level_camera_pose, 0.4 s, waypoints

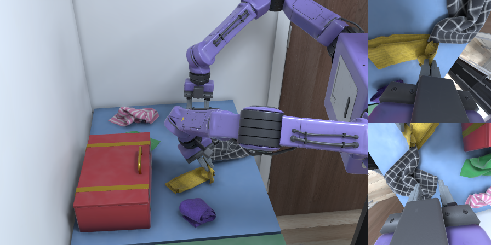R 32 753 1128, -6 98 -17, -100 -5 7, 46. L 60 828 956, 39 91 15, 84 -42 34, 7. Base. Camera 890, -1 57 82, 100 2 0
R508688532494598483400495507046 L515707489539591515584458534007 B500500500

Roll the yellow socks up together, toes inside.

L508711485554578531568438539005
